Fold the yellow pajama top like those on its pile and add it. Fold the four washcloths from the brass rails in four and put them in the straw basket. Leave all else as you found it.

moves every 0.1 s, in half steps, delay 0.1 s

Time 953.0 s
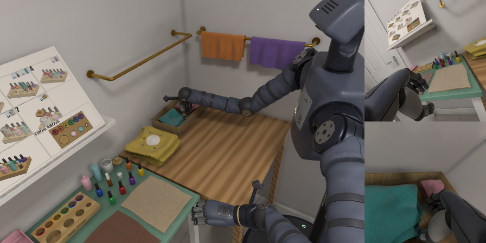C535 R487709558500600503495497600050t515515624i521579626m504579625r488580622l472582610e566671507 L504694381456584532586550488033t515478624i521429625m504429625r488428622l472426609e562629293

R500506500500500498500
R500508500499500496500
R498510498501500496500
R498510498501500496500
R500510500
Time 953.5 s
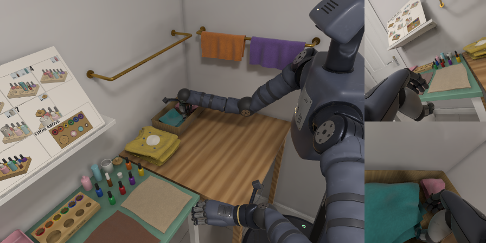C535 R487711558503600503495497600050t515515624i521579626m504579625r488580622l472582610e565671507 L504694381456584532586550488033t515478624i521429625m504429625r488428622l472426609e562629293

R500508500499500496500
R500508500
R498506500
R500508500
R500508500
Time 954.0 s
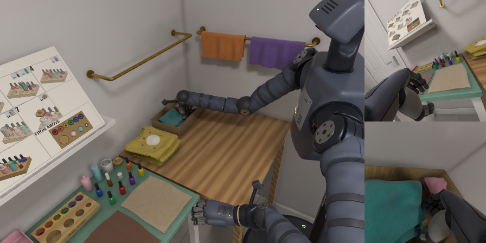C535 R487713558505600503495498600050t515515624i521579626m504579625r488580622l472582610e564670507 L504694381456584532586550488033t515478624i521429625m504429625r488428622l472426609e562629293

hold
hold
hold
Rt500509501i500491500m500491500r500492500l500493500
R502506500t500512501i500488500m500488500r500488500l500490500
Rt500512500i500487500m500488500r500488500l501490499
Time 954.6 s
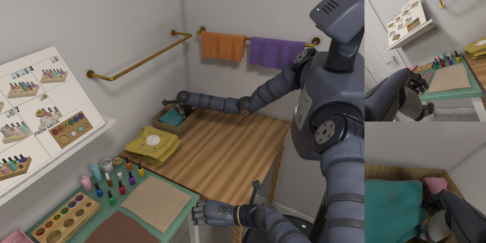C535 R487714558505600503495497600041t515518625i521575626m504574626r488575622l472578610e564670507 L504694381456584532586550488033t515478624i521429625m504429625r488428622l472426609e562629293

Rt500502499i500498499m500499499l501492499
Rt502518495i500490497m500495498r500493500l500492500
Rt503533488i499483495m500491497l500493500
Rt505540481i499478492m500488496
Rt504526486i499484494m500491497r500497500l500497500
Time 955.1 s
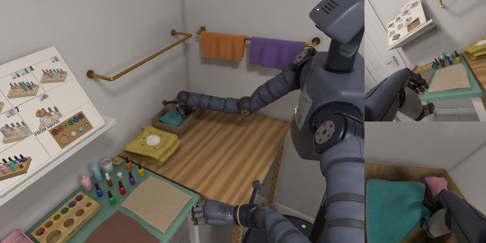C535 R487714558505600503495498600006t516540620i521560623m504563624r488563622l472565609e564670507 L504694381456584532586550488033t515478624i521429625m504429625r488428622l472426609e562629293

Rt503520490i500486495m500493498r500497500l500497500
Rt502516493i500487496m500494499r500497500
Rt502512495i500489497m500495499r500497500l500497500
Rt501507498i499491498m500496499r500497500l500497500
Rt500503500i500494499m501497500r500497500
Rt500500501i500496500l500498500
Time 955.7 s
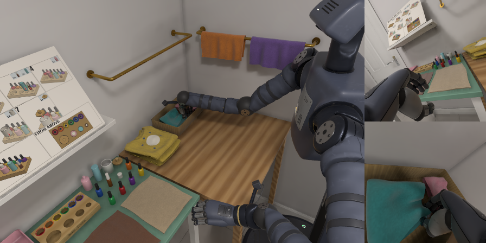C535 R487714558505600503495497600003t516542621i521559624m504560625r488556622l472558609e564670507 L504694381456584532586550488033t515478624i521429625m504429625r488428622l472426609e562629293

Rt500498501i500497500m500498500
Rt499498501r500499500l500498500
Rt499498501i500498500r500499500
Rt499498501r500499500
R500504500t500498501i500499500r500499500
Rt500498501r500499500l500499500
hold
Rr500499500
hold
Rm500499500
Rt500498500
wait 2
R500500500t500498501i500501500m500501500r500501500l500501500
R500496500t500493501i500506500m500506500r499508500l499508501
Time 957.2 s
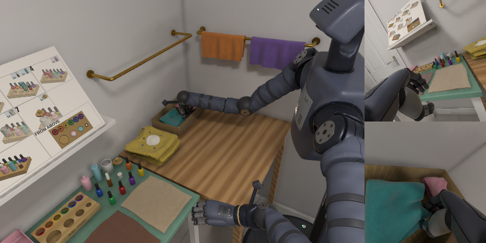C535 R487714558505600503495497600007t515536623i521558625m504558625r488553622l472555609e564670507 L504694381456584532586550488033t515478624i521429625m504429625r488428622l472426609e562629293

R500496500t500489501i500511501m500511501r500516500l500512501
R500496500t500489500i500511500m500512500r500512500l500513500
R500496500t500492500i500508500r500510500
R500496500t500496500m500503500l500507499
hold
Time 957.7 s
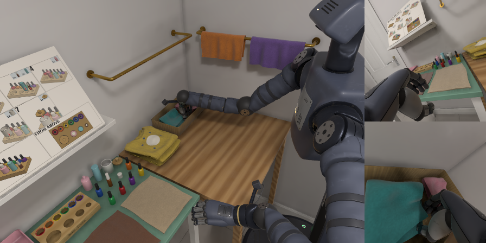C535 R487713558505600503495498600033t515523624i521571625m504571625r487570622l472570609e564670507 L504694381456584532586550488033t515478624i521429625m504429625r488428622l472426609e562629293

hold
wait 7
R500496502
R499490506
R499482506
R501478506
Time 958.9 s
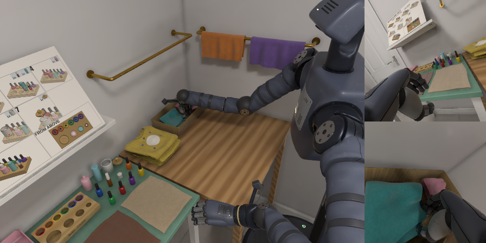C535 R487712558505600503495497600035t515522624i521572625m504571625r487571622l472574609e564669507 L504694381456584532586550488033t515478624i521429625m504429625r488428622l472426609e562629293

R501474504
R499470504
R500468502502498500500
R500468502502496500500
R504472501502492500500
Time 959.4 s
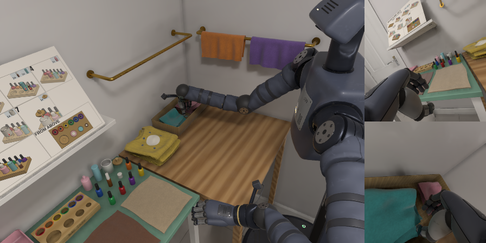C535 R487705560505600503494497600035t515522624i521572625m504571625r487571622l472574609e563668508 L504694381456584532586550488033t515478624i521429625m504429625r488428622l472426609e562629293

R505472505504488501500
R509472505506484501500
R511472506506484501500
R513474506506484501500
R514474508504484501500
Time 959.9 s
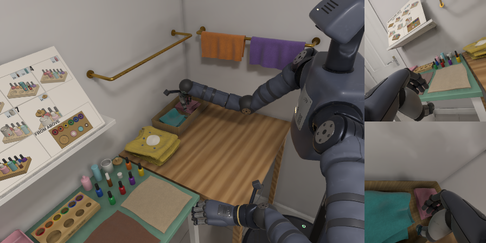C535 R489697561503600508483493598035t515522624i521572625m504571625r487571622l472574609e567671511 L504694381456584532586550488033t515478624i521429625m504429625r488428622l472426609e562629293

R516474509504484501500
R518476509504486501500
R520478509504486501500
R518480509504488501500
R515484506504490499500e521504519
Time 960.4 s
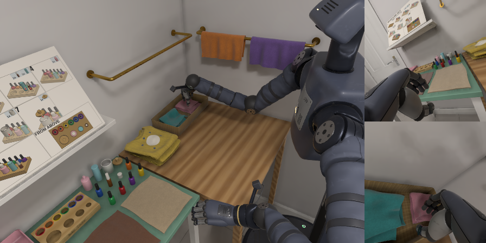C535 R493690563501599513470488594035t515522624i521572625m504571625r487571622l472574609e574673514 L504694381456584532586550488033t515478624i521429625m504429625r488428622l472426609e562629293

R511490504504494499500
R507494503502496500500
hold
R500500500
hold
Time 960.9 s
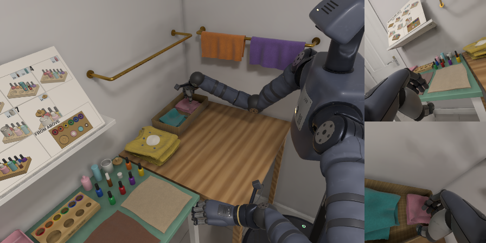C535 R495688564500599516464486592035t515522624i521572625m504571625r487571622l472574609e577674517 L504694381456584532586550488033t515478624i521429625m504429625r488428622l472426609e562629293

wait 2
E506500
E525500
E553498
E585497
E615496
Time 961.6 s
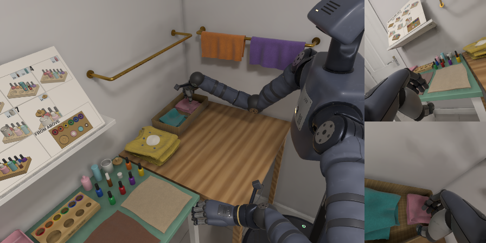C535 R495688564500599515464486592035t515522624i521572625m504571625r487571622l472574609e577674517 L504694381456584532586550488033t515478624i521429625m504429625r488428622l472426609e562629293

E638495
E653495
E659494
E655494
E642495
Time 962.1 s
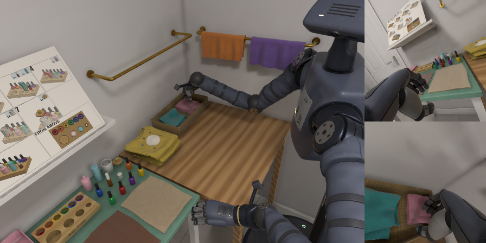C535 R495688564500599515464486592035t515522624i521572625m504571625r487571622l472574609e577674517 L504694381456584532586550488033t515478624i521429625m504429625r488428622l472426609e562629293

E620496
E591497
E556498
hold
hold
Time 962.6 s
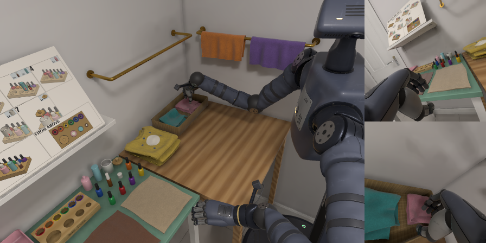C535 R495688564500599515464486592035t515522624i521572625m504571625r487571622l472574609e577674517 L504694381456584532586550488033t515478624i521429625m504429625r488428622l472426609e562629293

hold
hold
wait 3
E493499
E477496
E454493
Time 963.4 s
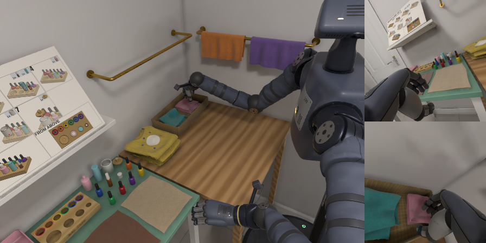C535 R495688564500599515464486592035t515522624i521572625m504571625r487571622l472574609e577674517 L504694381456584532586550488033t515478624i521429625m504429625r488428622l472426609e562629293

E429489
E404485
E381481
E361478
E344476
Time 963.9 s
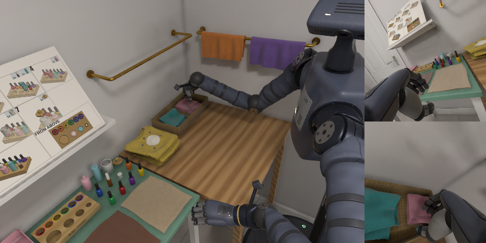C535 R495688564500599515464486592035t515522624i521572625m504571625r487571622l472574609e577674517 L504694381456584532586550488033t515478624i521429625m504429625r488428622l472426609e562629293

E331474
E322473
E318472
E317472
E322472
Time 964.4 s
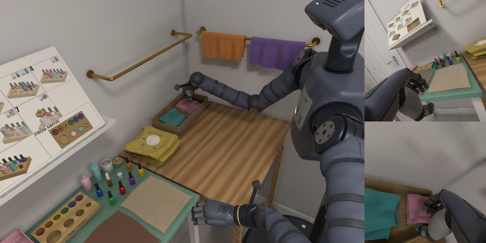C535 R495688564500599515464486592035t515522624i521572625m504571625r487571622l472574609e577674517 L504694381456584532586550488033t515478624i521429625m504429625r488428622l472426609e562629293

E330473
E343475
E359478
E379481
E401485
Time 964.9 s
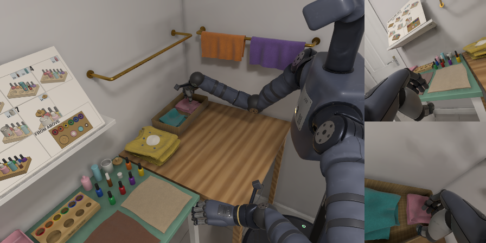C535 R495688564500599515464486592035t515522624i521572625m504571625r487571622l472574609e577674517 L504694381456584532586550488033t515478624i521429625m504429625r488428622l472426609e562629293

E426489
E453493
hold
hold
hold
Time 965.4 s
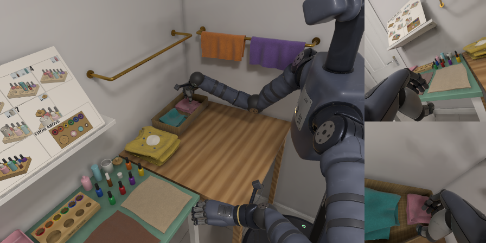C535 R495688564500599515464486592035t515522624i521572625m504571625r487571622l472574609e577674517 L504694381456584532586550488033t515478624i521429625m504429625r488428622l472426609e562629293

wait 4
R498500499
R491498494499496502500
R479494484498488506500
R466488474500482508500e499496502
R452484462501474511500e497494503
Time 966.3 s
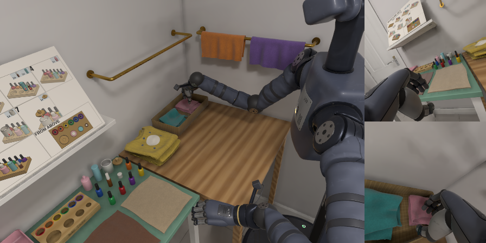C535 R494688563499599515462485592035t515522624i521572625m504571625r487571622l472574609e577674517 L504694381456584532586550488033t515478624i521429625m504429625r488428622l472426609e562629293

R440480446500466515500e497496503
R430476429499460518500e495496503
R422470413500454523500e493494502
R419464393499448525500e493494502
R421458371498442529500e493494504
